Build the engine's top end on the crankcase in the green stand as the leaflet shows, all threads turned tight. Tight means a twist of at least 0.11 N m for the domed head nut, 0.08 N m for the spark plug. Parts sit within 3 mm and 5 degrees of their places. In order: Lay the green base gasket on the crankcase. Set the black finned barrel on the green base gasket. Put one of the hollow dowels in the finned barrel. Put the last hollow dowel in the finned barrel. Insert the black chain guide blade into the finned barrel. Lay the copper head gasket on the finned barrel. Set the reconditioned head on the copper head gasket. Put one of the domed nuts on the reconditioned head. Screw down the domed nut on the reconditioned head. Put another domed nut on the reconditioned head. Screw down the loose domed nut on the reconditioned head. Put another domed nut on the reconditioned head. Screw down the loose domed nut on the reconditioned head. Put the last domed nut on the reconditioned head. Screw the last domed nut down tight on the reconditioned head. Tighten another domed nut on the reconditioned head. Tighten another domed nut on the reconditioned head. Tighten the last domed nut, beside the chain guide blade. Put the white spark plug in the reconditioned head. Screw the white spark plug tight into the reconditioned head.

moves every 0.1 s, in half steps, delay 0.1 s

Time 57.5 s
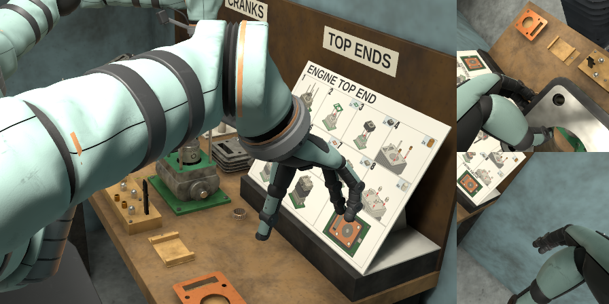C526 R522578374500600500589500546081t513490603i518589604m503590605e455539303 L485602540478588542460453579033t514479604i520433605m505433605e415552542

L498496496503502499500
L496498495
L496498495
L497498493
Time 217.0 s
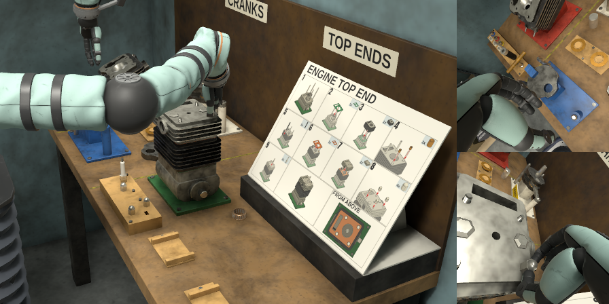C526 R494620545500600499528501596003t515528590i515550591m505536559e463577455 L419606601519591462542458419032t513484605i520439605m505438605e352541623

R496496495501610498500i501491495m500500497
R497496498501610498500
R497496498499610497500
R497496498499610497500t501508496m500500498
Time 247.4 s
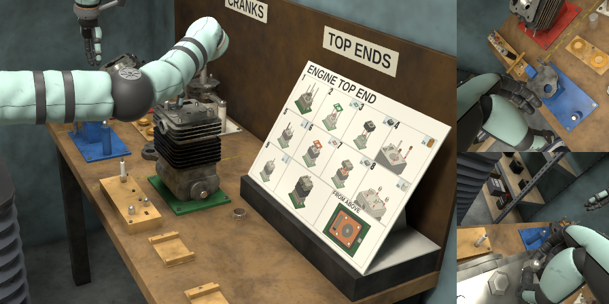C526 R468620554499600500415500552006t515526591i515552592m505537562e458584480 L419606602519591462542458419032t513484605i520439605m505438605e352541623

R500496493498602499500t500506496i501492496m500500497
R503496492500610500500t501508496i502492496
R502498494501610498500m500500497
R500498493501610498500m500500497
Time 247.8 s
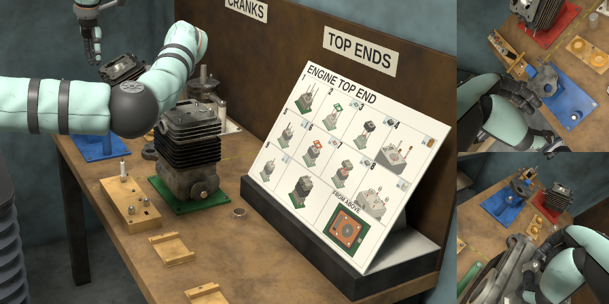C526 R469620554500600499473501596004t515527589i516550591m505537559e462584464 L419606601519591462542458419032t513484605i520439605m505438605e351541623

R499498494501610498500
R497498493503610499500m500500497
R497496493503610499500
R496496495501610498500i500491495m500500498
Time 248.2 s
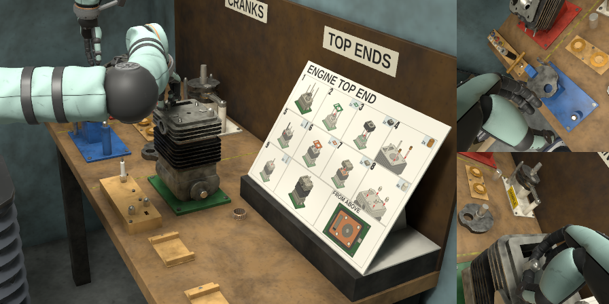C526 R469620553499600499553501585003t515528589i517550591m505537556e463575458 L419606602519591462542458419032t513484605i520439605m505438605e352541623

R496496495501610498500m500500498
R496496495499610497500
R498496496499610497500
R498494496499596497500t500504499i501494497m500501499
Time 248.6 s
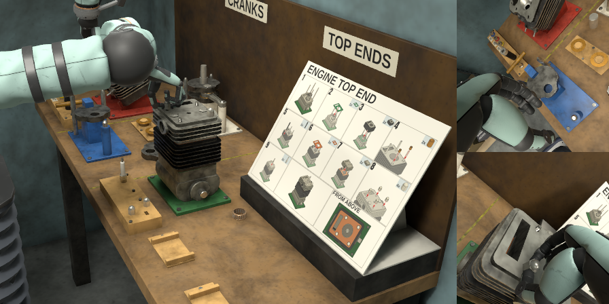C526 R468620553499600500598501517004t515527589i515550591m505537554e460565473 L419606602519591462542458419032t513484605i520439605m505438605e352541623

R499494497499518497500t500502499i500498499m500501500
R501496498500434500500t500500499i500501500m500500501
R500498496502398501500t501499500i500502500
R500496496502392501500t500498500i500502500e524552413
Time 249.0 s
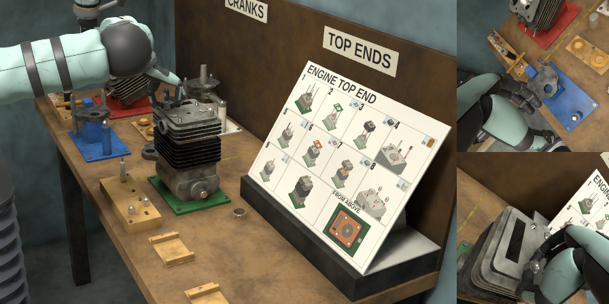C526 R468620553499600499597501523005t515526589i515551591m505537554e458564476 L419606602519591462542458419032t513484605i520439605m505438605e352541623

R501496498500392500500t500497501i500502500
R501498503503390499500t499497500i499502500
R498498503502390501500t500499500i500502500
R499498502502390501500i500502500
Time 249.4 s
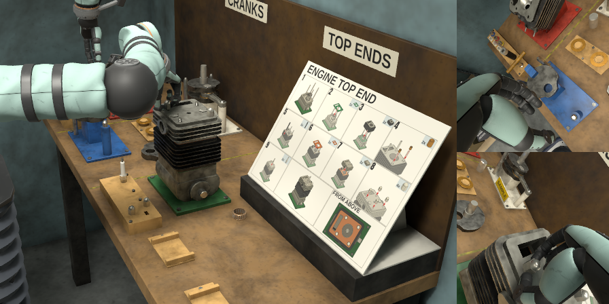C526 R469620553500600499548501588010t515523590i515554592m505537554e462574460 L419606601519591462542458419032t513484605i520439605m505438605e352541623

R500498500502390501500m500499504
R500496500502392501500t499502501i500497500m500499508
R496496502502392501500t499504501i500495500m500500507
R494498501502390501500
